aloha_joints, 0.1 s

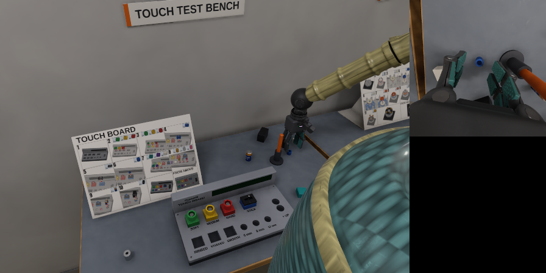R joints 125 55 18 103 -77 -46 40, 663 -496 55, 0 -1 -100, 16 99 -1, 57. Torso joints 741. Base. Camera 48 269 799, 70 -37 -61, -48 -88 -1
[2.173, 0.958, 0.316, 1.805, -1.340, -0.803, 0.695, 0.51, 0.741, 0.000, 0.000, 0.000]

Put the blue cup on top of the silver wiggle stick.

[2.132, 0.945, 0.320, 1.798, -1.353, -0.770, 0.712, 0.33, 0.742, 0.000, 0.000, 0.000]
